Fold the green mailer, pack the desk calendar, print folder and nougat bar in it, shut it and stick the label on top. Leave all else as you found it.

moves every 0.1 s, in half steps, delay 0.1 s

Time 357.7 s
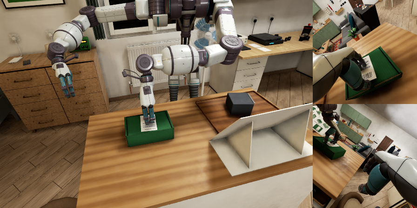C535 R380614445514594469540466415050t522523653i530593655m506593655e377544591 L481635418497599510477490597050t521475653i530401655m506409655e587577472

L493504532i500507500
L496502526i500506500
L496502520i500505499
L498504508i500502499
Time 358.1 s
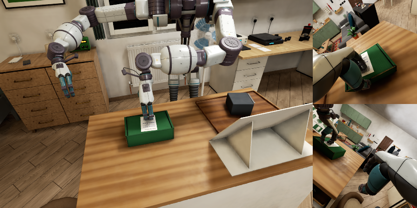C535 R380613444514594469540466415050t522523653i530593655m506593655e377544591 L480636424497599511477489597045t521475653i530410655m506410655e587579473

L500506496
L504508480i500499500
L508510468i500497501m500499500
L511510456m500498500
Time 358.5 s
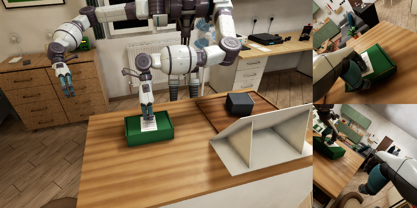C535 R380613445514594469540466415050t522523653i530593655m506593655e377544591 L480636421497599511478488597041t521475653i530414654m506412654e587579473

L513512450i500494501
L513512446i500492501m500497500
L515514444i500490502m500496501
L513514446i500488502
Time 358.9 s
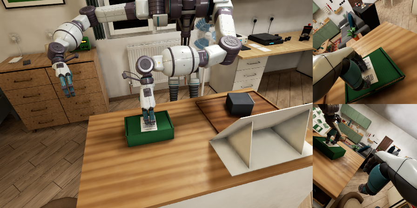C535 R380613445514594469540466415050t522523653i530593655m506593655e377544591 L482636413497599511478488597040t521475653i530417653m506412653e586578473

L513514452i500487502
L511514462i501485502m499495502
L508514472i501484502
L506514482i500484502
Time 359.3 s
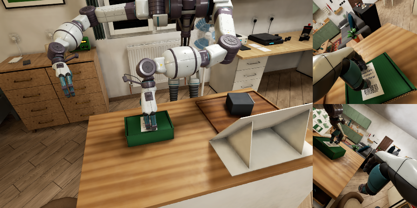C535 R380613445514594469540466415050t522523653i530593655m506593655e377544591 L484636405497599511478489597041t521474653i530415653m506411654e585577473

L506516488i500484502m500494502
Li500484502
hold
Li500484502
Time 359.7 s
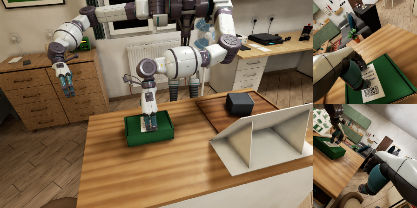C535 R380613445514594469540466415050t522523653i530593655m506593655e377544591 L484635404497599510478489597044t521474653i530411654m506410654e585576472

Lm500495502
hold
Li500485502
hold
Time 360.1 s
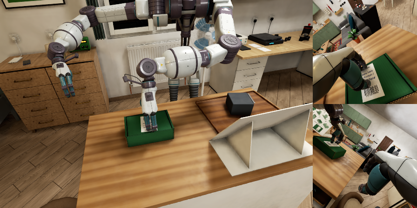C535 R380613445514594469540466415050t522523653i530593655m506593655e377544591 L484635404497599510478490597045t521475653i530409655m506409655e585576472

L500500496502500500500e498490496
L502490494504500498500m500497501e498470490
L504468492i500495500m500501500e500452486
L502432496i500508499m500504499e506424480
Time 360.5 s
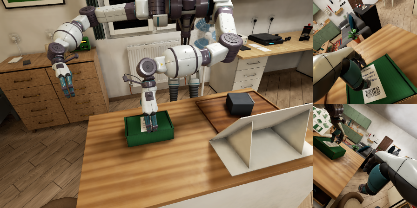C535 R380614444514594469540466415050t522523653i530593655m506593655e377544591 L485634403497599511478489597053t521475653i530396656m506405656e586574471

L512414508i500512499e518424478
L530418520502498500500i500510499m500502499e540446483
L550434531m500501499e562470487
L565438539e578476491
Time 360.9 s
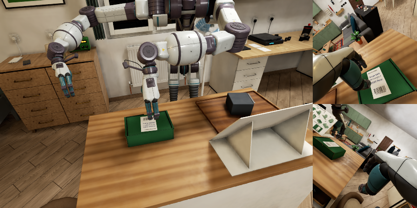C535 R380613445515594469539466415050t522523653i530593655m506593655e377544591 L490616407497599511477489597045t521475653i530409655m506409655e594559467

L575438543e586478495
L577438547e586478497
L567450545e572482499
L549462533
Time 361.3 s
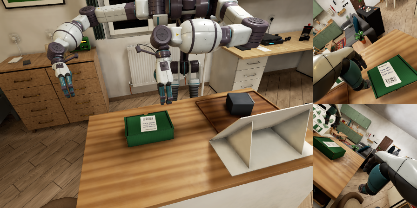C535 R380613444514594469540466415050t522523653i530593655m506593655e377544591 L503604415497599510477489597045t521475653i530409655m506410654e608555466

L530476518
L514492508
hold
hold
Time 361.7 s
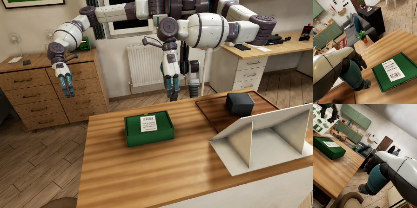C535 R380613444514594469540466415050t522523653i530593655m506593655e377544591 L509600419497599511477488597045t521475653i530409655m506410654e616553466

hold
L500500500
hold
hold
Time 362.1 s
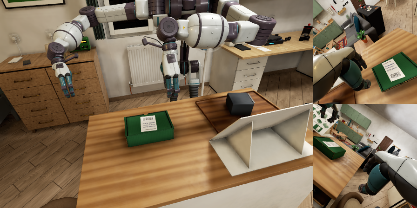C535 R380613444514594469540466415050t522523653i530593655m506593655e377544591 L509600419497599511477488597045t521475653i530409655m506410654e616553466

hold
hold
hold
hold
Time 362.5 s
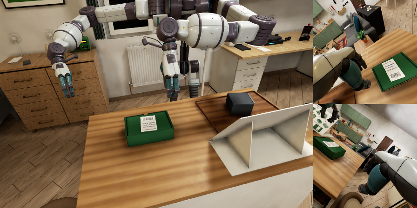C535 R380613444514594469540466415050t522523653i530593655m506593655e377544591 L509600418497599512477488597045t521475653i530409655m506410654e616553466

hold
hold
hold
hold
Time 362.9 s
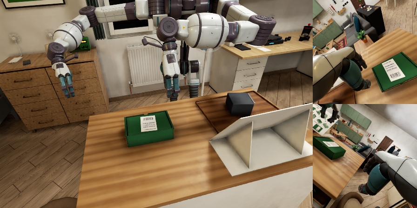C535 R380613444514594469540466415050t522523653i530593655m506593655e377544591 L509600419497599512477488597045t521475653i530409655m506410654e616553466

done
